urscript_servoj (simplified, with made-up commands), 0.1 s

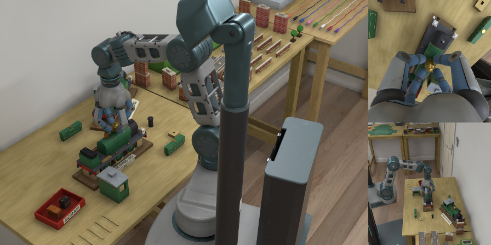R joints 85 -76 12 103 -1 66 -156, 434 -219 139, 0 0 -100, -84 54 1, 32, tips 0 -26 158, 25 0 157, 0 26 157, -26 0 157. Torso joints 577. Base. Camera -258 888 1121, 30 -74 -60, -93 -37 -1
servoj([1.4848, -1.3312, 0.2093, 1.7915, -0.0094, 1.1453, -2.7173])
rq_move(204)
set_thumb([0.000, -0.026, 0.158])
set_index([0.025, 0.000, 0.157])
set_middle([0.000, 0.026, 0.157])
set_ring([-0.026, 0.000, 0.157])
set_torso([0.577])
set_base([0.000, 0.000, 0.0000])

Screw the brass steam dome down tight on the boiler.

servoj([1.4834, -1.3314, 0.2089, 1.7903, -0.0053, 1.1458, -2.7999])
set_middle([0.000, 0.025, 0.158])
set_base([0.000, 0.000, -0.0002])
